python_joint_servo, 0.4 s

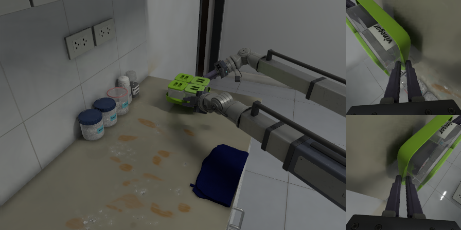R joints -10 223 230 62 -74 -18, 920 186 66, 12 88 -45, -38 46 80, 10. L joints 13 58 78 7 -27 56, 785 321 68, 88 14 -45, -47 37 -80, 11. Torso joints 486. Camera -50 722 639, 76 -31 -57, -38 -93 1
right.servo_j([-0.171, 0.223, 0.230, 1.081, -1.300, -0.319])
right.gripper.move(0.010)
left.servo_j([0.220, 0.058, 0.078, 0.122, -0.469, 0.980])
left.gripper.move(0.011)
torso.move(0.486)

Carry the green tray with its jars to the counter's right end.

right.servo_j([-0.162, 0.224, 0.232, 1.083, -1.306, -0.325])
right.gripper.move(0.007)
left.servo_j([0.205, 0.060, 0.079, 0.105, -0.467, 0.998])
left.gripper.move(0.008)
